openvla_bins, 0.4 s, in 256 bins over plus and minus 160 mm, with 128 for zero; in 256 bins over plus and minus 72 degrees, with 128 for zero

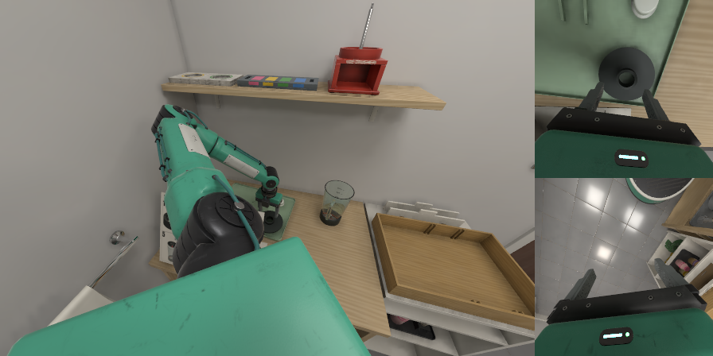R 499 592 108, 0 78 63, -37 -58 72, 110. L 5 161 847, -2 78 62, 91 27 -31, 72. Base. Head 68 39. Camera 748, 0 -78 -63

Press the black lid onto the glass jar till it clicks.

128 128 128 128 128 128 255 132 151 147 128 128 128 168 128 128 128 128 128
